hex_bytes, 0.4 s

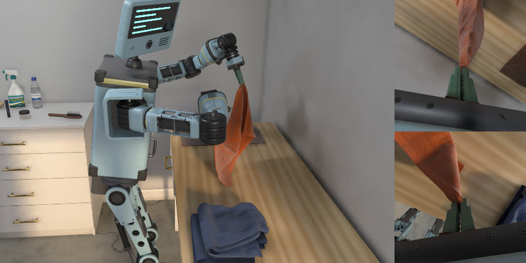R 93 710 1593, 16 99 6, 72 -7 -69, 4. L 224 509 1870, 36 91 -22, -26 32 91, 3. Base. Camera 1772, 1 38 92, 100 -1 0

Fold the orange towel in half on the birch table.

7408F46558467ED5FFFFF85C97C79089190D538FA0800800800
